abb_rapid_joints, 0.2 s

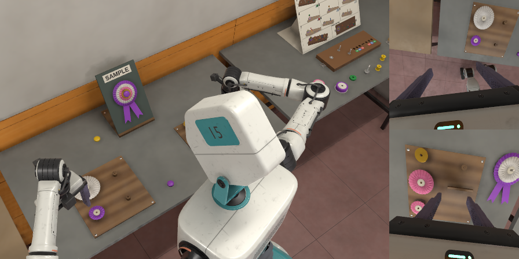R joints 57 87 -62 108 -94 86 38, 372 -464 850, 0 -1 -100, -29 -96 1, 74. L joints 108 53 -85 101 -75 107 -130, 439 271 1038, 0 0 -100, 0 -100 0, 128. Torso joints 317. Base. Camera -184 558 2251, 35 -51 -79, -79 -61 4
T_ROB_R: MoveAbsJ [57.3,86.8,-61.9,108.1,-93.9,86.1,38.1], vmax, fine, tool0;
T_ROB_R: g_MoveTo 74.0;
T_ROB_L: MoveAbsJ [108.3,53.3,-85.4,100.7,-75.1,106.8,-130.0], vmax, fine, tool0;
T_ROB_L: g_MoveTo 128.0;
Set_torso [316.6];
Set_base [0.0,0.0,0.0];

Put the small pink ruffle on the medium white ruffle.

T_ROB_R: MoveAbsJ [56.8,85.2,-61.4,116.2,-94.5,87.2,47.4], vmax, fine, tool0;
